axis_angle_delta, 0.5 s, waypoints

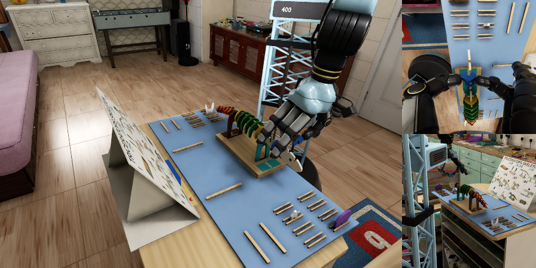R 659 115 965, 3 -11 -99, 77 -63 9, 26, tips 0 -27 158, 30 99 175, 0 23 160, -30 100 174. Base. Camera 1263 129 1348, -74 -38 -56, -46 89 -1

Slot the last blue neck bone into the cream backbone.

position: -4.1 -7.4 -1.4; rotation: -0.36 0.93 -0.10 0.4; gripper: 1.1; thumb: 0.0 0.5 -0.2; index: 0.0 -0.5 0.2; middle: 0.0 -0.9 -0.4; ring: 0.0 -0.5 0.2
